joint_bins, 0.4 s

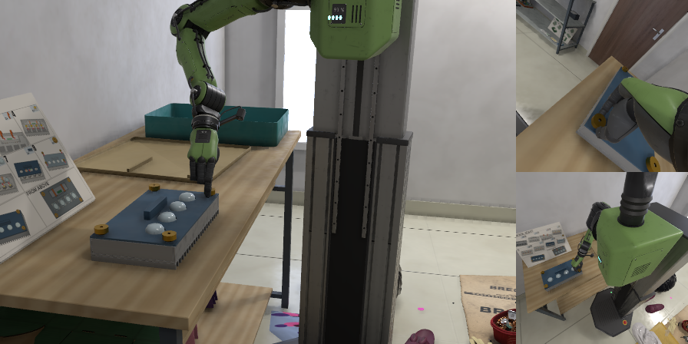R joints -60 61 131 -28 47, 227 -278 66, 1 1 -100, 95 31 1, 9, tips 9 31 124, 16 65 126, 7 45 69, -10 41 61. Torso joints 788. Base. Camera 1295 256 461, -89 -35 -28, -36 93 2

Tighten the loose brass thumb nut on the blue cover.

128 129 127 129 129 46 128 118 129 127 138 130 128 128 128 128 128 128 128 128 128 128
